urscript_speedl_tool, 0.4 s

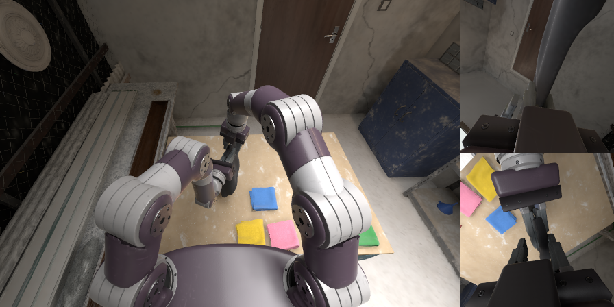R 7 603 499, -9 100 3, -91 -10 41, 40. L 5 638 508, 40 0 92, -90 21 39, 11. Base. Head 0 52. Camera 1802, 0 79 62, 100 0 0

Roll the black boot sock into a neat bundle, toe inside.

speedl(in_tool([0.001, -0.026, -0.048, -0.08, 0.00, 0.02]), a=5) # right
rq_move(148) # right
speedl(in_tool([0.000, 0.000, 0.000, 0.00, 0.00, 0.00]), a=5) # left
rq_move(240) # left
set_base([0.000, 0.000, 0.000])
set_head([0.00, 0.00])
